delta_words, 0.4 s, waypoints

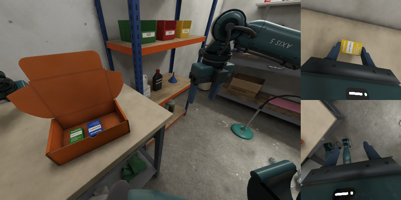R 182 217 306, 1 100 0, 97 -1 24, 74. L -645 313 438, -41 77 48, 76 0 65, 59. Base. Camera 1214, 0 60 80, 100 0 0

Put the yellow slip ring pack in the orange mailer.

R right 0 L right 58 up 56 near 123 tipnear 4 ccw 10 tipright 10 close 3 B500500500
